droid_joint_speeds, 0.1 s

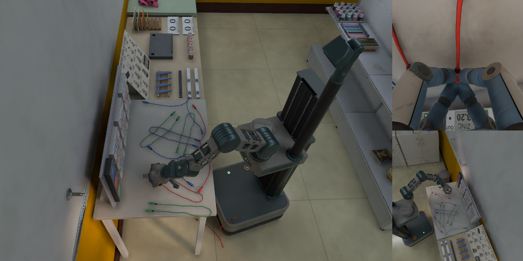R joints -58 54 48 92 30 14 -5, 674 12 838, 39 -46 -80, 91 3 42, 6, tips 0 -16 156, 15 0 157, 0 9 153, -10 0 153. Torso joints 578. Base. Camera 750 764 2189, -23 -57 -79, -94 33 4

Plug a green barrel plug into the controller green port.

[0.08, 0.09, 0.04, 0.09, -0.09, -0.18, -0.06, 1.00, 0.000, 0.000, 0.000, 0.000, 0.000, 0.000, 0.000, 0.000, 0.000, 0.000, 0.000, 0.000, 0.000, 0.000, 0.000, 0.00]
